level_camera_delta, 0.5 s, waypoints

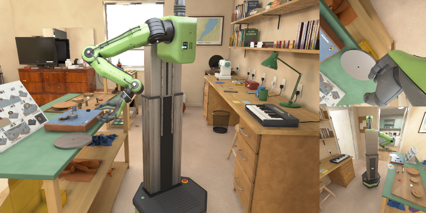R -297 321 1035, -95 7 -30, 7 100 3, 31, tips 15 24 124, 23 70 125, 6 70 125, -10 40 66. Base. Camera 475, 0 27 96, 100 0 0

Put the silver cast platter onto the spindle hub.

R462640508503519485499t500500500i500500501m500500500r500500500 B500500500
